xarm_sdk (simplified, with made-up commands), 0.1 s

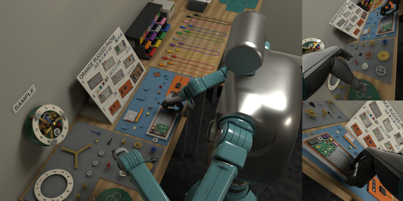R 368 -135 28, 0 0 -100, 100 -2 0, 13, tips 17 27 107, 17 65 108, 6 44 65. L 422 302 150, 0 0 -100, -77 64 0, 96, tips 15 12 123, 21 -106 124, 4 -106 125. Base. Camera 88 891 1253, 24 -64 -73, -94 -34 -1
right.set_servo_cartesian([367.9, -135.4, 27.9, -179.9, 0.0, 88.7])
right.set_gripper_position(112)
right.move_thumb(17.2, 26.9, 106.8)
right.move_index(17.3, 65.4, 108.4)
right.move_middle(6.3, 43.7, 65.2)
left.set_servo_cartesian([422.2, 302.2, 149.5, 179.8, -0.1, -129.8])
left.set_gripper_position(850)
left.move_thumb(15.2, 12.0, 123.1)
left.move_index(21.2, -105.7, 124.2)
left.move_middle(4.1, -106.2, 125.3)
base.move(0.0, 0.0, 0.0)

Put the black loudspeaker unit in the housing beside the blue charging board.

right.set_servo_cartesian([368.0, -136.4, 18.9, -180.4, 0.0, 88.2])
right.set_gripper_position(0)
right.move_thumb(17.1, 29.7, 105.3)
right.move_index(17.6, 60.8, 106.6)
right.move_middle(6.3, 43.7, 65.1)
left.set_servo_cartesian([422.1, 302.0, 149.5, 179.8, -0.1, -129.8])
base.move(-0.1, -0.1, 0.0)
